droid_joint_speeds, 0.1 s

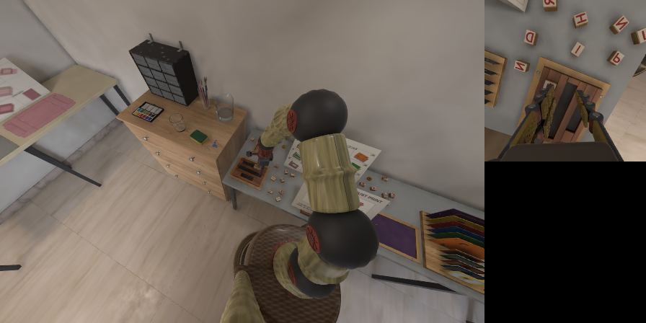R joints -16 18 37 99 0 25 102, 510 140 83, 1 0 -100, -100 -9 -1, 38. Torso joints 282. Base. Camera 45 202 957, 50 6 -86, 12 -99 0

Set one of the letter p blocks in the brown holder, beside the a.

[0.16, -0.35, 0.16, 0.45, 0.03, -0.29, -1.60, 0.71, 0.000, 0.000, 0.000, 0.00]
